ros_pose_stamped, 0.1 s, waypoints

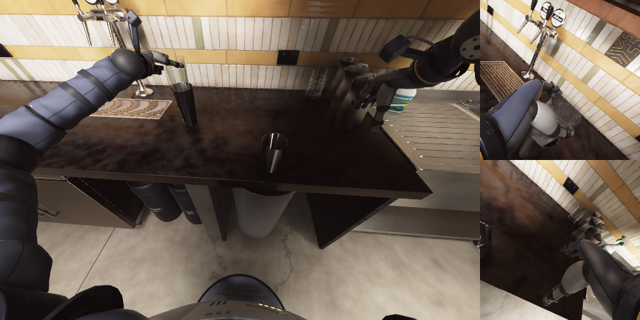R 523 -292 1154, 0 0 -100, 100 0 0, 96, tips 15 -12 123, 21 106 124, 4 106 125, -13 107 122, -28 104 102. L 777 308 1195, 77 -52 -37, -58 -82 -5, 77, tips 15 -1 125, 23 -93 126, 6 -93 125, -10 -43 56, -22 -41 51. Camera 130 6 1390, 67 5 -74, 8 -100 0
right_pose: {position: {x: 0.5232, y: -0.2923, z: 1.1543}, orientation: {x: -0.707, y: -0.707, z: 0.001, w: 0.000}}
right_gripper: {position: 0.0960}
right_thumb: {thumb_x: 0.0149, thumb_y: -0.0120, thumb_z: 0.1231}
right_index: {index_x: 0.0211, index_y: 0.1056, index_z: 0.1242}
right_middle: {middle_x: 0.0039, middle_y: 0.1063, middle_z: 0.1253}
right_ring: {ring_x: -0.0125, ring_y: 0.1067, ring_z: 0.1216}
right_little: {little_x: -0.0281, little_y: 0.1044, little_z: 0.1022}
left_pose: {position: {x: 0.7771, y: 0.3076, z: 1.1955}, orientation: {x: 0.786, y: -0.264, z: 0.539, w: 0.150}}
left_gripper: {position: 0.0775}
left_thumb: {thumb_x: 0.0149, thumb_y: -0.0007, thumb_z: 0.1247}
left_index: {index_x: 0.0232, index_y: -0.0932, index_z: 0.1260}
left_middle: {middle_x: 0.0059, middle_y: -0.0932, middle_z: 0.1252}
left_ring: {ring_x: -0.0100, ring_y: -0.0427, ring_z: 0.0560}
left_little: {little_x: -0.0219, little_y: -0.0414, little_z: 0.0509}

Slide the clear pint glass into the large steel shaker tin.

right_pose: {position: {x: 0.5232, y: -0.2918, z: 1.1544}, orientation: {x: -0.707, y: -0.707, z: 0.000, w: 0.000}}
left_pose: {position: {x: 0.7772, y: 0.3079, z: 1.1451}, orientation: {x: 0.786, y: -0.261, z: 0.538, w: 0.155}}
left_gripper: {position: 0.0635}
left_thumb: {thumb_x: 0.0165, thumb_y: -0.0180, thumb_z: 0.1247}
left_index: {index_x: 0.0236, index_y: -0.0875, index_z: 0.1267}
left_middle: {middle_x: 0.0062, middle_y: -0.0831, middle_z: 0.1246}
left_ring: {ring_x: -0.0101, ring_y: -0.0429, ring_z: 0.0559}
left_little: {little_x: -0.0215, little_y: -0.0415, little_z: 0.0512}
